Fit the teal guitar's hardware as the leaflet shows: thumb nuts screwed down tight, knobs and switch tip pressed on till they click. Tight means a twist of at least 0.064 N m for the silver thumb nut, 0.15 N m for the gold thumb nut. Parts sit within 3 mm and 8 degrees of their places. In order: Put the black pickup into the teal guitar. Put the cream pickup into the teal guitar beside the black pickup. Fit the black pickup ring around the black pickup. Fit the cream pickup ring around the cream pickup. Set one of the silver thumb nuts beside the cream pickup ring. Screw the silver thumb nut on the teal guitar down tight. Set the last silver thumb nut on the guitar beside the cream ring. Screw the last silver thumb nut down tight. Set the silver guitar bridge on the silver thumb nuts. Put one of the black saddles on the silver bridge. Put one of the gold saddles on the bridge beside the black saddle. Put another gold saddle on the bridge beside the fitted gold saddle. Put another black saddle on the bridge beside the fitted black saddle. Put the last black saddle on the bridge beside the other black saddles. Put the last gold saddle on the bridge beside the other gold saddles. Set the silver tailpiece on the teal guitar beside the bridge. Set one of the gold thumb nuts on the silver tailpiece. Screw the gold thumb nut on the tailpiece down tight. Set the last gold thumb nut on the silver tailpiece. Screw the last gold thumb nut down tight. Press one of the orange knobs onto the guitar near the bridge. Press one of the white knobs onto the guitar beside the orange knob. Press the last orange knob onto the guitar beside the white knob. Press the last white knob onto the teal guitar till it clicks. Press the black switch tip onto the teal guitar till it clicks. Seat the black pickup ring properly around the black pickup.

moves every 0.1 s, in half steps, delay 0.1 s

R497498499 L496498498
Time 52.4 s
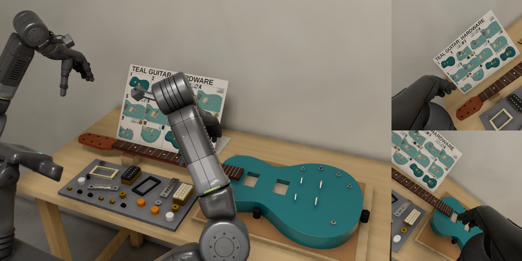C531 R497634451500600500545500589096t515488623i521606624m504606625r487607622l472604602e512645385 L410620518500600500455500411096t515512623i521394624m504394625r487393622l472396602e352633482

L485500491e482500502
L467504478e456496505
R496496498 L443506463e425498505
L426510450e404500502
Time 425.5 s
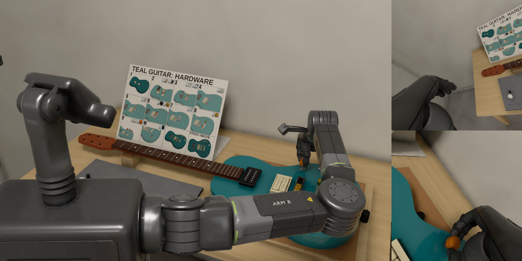C531 R583685508504600498503502600017t515531624i523563625m506563626r490543556l478542551e573645408 L370592478501600501500501400096t515512623i521394624m504394625r487393622l472396602e320601430

hold
R495500498498500501500
R495504498
R497506499
R499506498
R499506498
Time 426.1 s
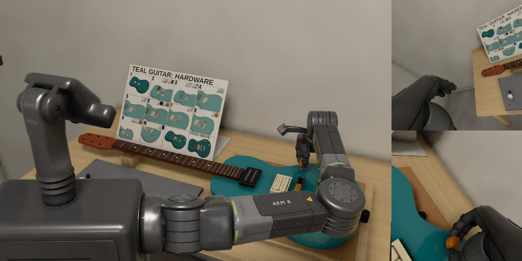C531 R583686508503600497503502600017t515531624i523563625m506563626r490543556l478542551e573645408 L370592478501600501500501400096t515512623i521394624m504394625r487393622l472396602e320601430

R497508499
R497504499
Ri499495499m500492496
hold
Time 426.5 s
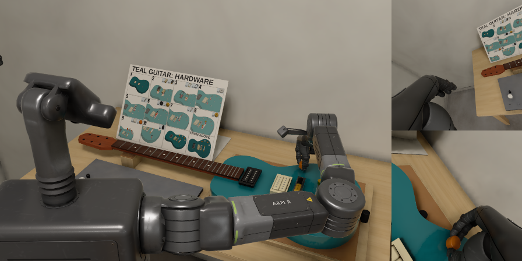C531 R583688508503600498503502600017t515531624i523563625m506563626r490543556l478542551e573645408 L369592478501600501500501400096t515512623i521394624m504394625r487393622l472396602e320601430

hold
R498498501
R499498503
hold
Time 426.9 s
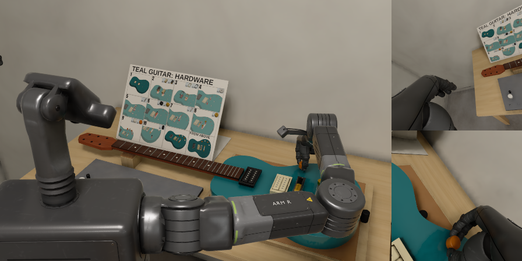C531 R583688508503600497503502600017t515531624i523563625m506563625r490543556l478542551e573645408 L369592478501600501500501400096t515512623i521394624m504394625r487393622l472396602e320601430

R497498499
R496498497
R496498495
hold
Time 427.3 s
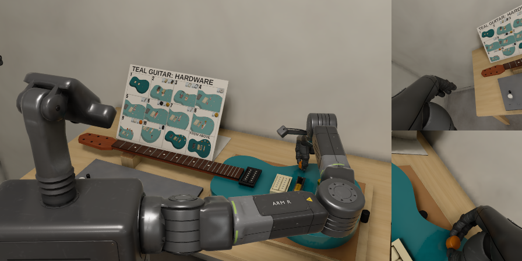C531 R583688508503600497503502600017t515531624i523563625m506563625r490543556l478542551e573645408 L369592478501600501500501400096t515512623i521394624m504394625r487393622l472396602e320601430

R498498496
R501498497
R503498496
R502498499
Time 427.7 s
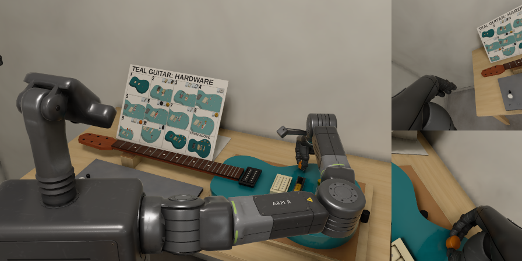C531 R582688508503600498503502600017t515531624i523563625m506563625r490543556l478542551e573645408 L369592478501600501500501400096t515512623i521394624m504394625r487393622l472396602e320601430

R503498501
R499498503
R497498504
R496498502
